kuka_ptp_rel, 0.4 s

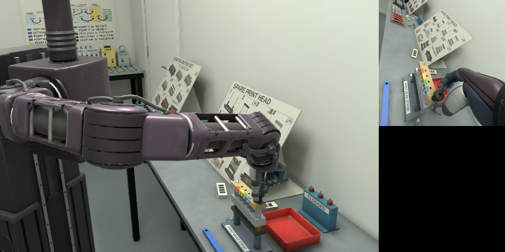R joints 95 21 -105 84 121 -46 -35, 498 66 156, -7 2 -100, 7 100 1, 32, tips 12 17 104, 20 62 105, 6 62 105, -8 34 55, -18 32 49. Torso joints 714. Base. Camera 676 -637 559, -42 85 -33, 90 43 -3

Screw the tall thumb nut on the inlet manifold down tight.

PTP_REL {A1 -3.94, A2 -6.99, A3 5.74, A4 -15.48, A5 6.10, A6 -20.09, A7 -26.37}
GRIP(32.1)
